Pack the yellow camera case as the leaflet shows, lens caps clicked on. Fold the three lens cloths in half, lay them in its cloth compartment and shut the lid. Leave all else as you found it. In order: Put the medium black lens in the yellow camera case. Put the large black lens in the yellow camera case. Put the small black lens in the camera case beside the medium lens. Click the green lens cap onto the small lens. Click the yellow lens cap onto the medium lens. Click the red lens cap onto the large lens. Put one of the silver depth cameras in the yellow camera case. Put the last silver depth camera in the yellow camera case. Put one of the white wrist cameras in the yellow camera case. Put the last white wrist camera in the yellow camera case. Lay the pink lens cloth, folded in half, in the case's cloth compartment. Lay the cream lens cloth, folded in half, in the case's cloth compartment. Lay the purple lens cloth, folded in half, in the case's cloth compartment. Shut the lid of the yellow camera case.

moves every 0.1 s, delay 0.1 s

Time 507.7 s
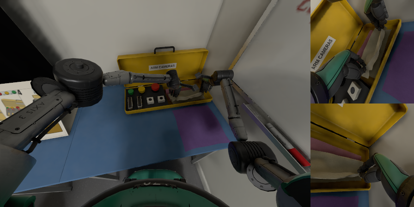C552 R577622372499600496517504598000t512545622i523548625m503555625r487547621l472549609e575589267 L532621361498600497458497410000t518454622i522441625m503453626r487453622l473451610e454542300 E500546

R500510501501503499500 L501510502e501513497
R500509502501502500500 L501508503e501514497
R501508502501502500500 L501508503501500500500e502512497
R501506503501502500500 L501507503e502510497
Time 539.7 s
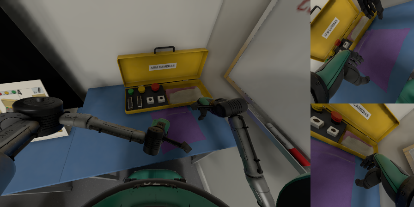C552 R557614321500600499505501600046t515517625i521578625m504577625r487578622l473580609e579600224 L510624298500600501469501405051t515487625i521419626m504421626r488421622l473418609e419563288 E500546

R503512484 L509505487t500491499i500506499m500504499
R503512485 L509506488t501478495i500514497m500507498
R503512485500499500500 L508507489t499500500i501500500m500499500
R502512486 L505507492i500496501m500497501
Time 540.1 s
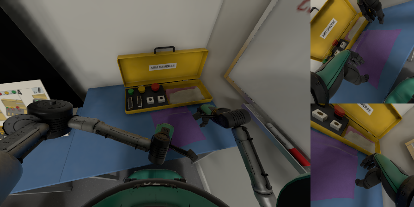C552 R559620314500600499505501600046t515517625i521578625m504577625r487578622l473580609e580597212 L515627292500600501469501405029t516472623i521430624m504427624r488422622l473420609e425567288 E500546

R502512486 L503507496m500496501
R502511486 L501507498
R502511486 L500507499
R502507491 L500504500t501501500
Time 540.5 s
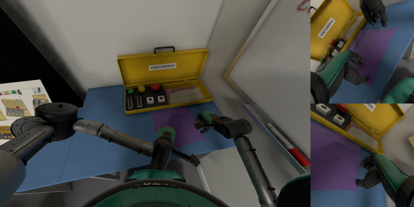C552 R559624308499600499504501600046t515517625i521578625m504577625r487578622l473580609e581596206 L516630291500600501469501405044t514483625i521423626m504423625r488422622l473420609e426569287 E500546

hold
hold
hold
hold
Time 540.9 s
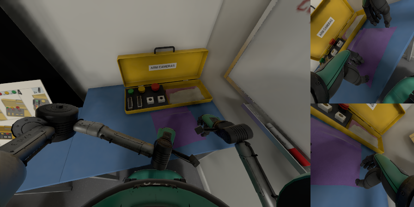C552 R560626306499600499504501600046t515517625i521578625m504577625r487578622l473580609e581594202 L516631291500600501469501405045t515483625i521423626m504423625r488422622l473420609e426569287 E500546

hold
L500502500
L500504500e501498501
L500506500
L500505500
